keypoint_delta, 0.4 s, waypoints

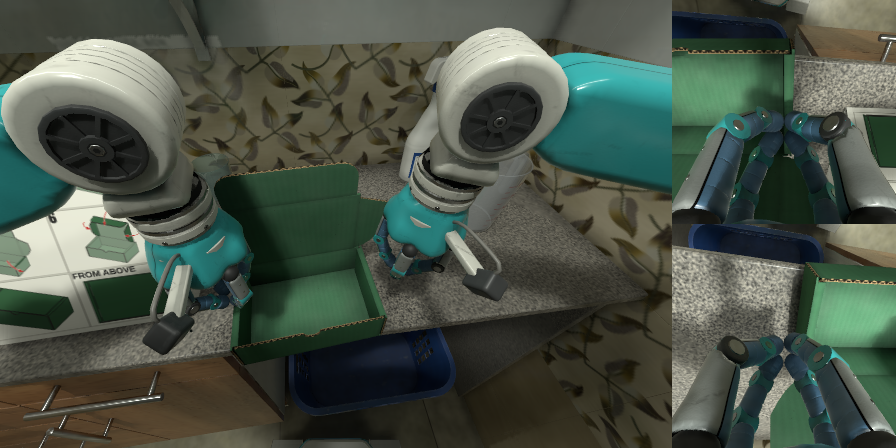R 85 273 198, -9 99 7, -87 -11 48, 7, tips 0 -10 123, 10 0 127, 0 10 123, -10 0 123. L -130 275 157, 0 100 3, -55 3 -84, 7, tips 0 10 123, 10 0 123, 0 -10 123, -10 0 123. Base. Head 0 45. Camera 383, 0 71 71, 100 0 0

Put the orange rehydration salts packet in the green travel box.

R499500500505500497497500502t500499500i500500500m500500500r500500500 L448473452494496557501488550i500500500m500499500r500500500 B500500500 E499500
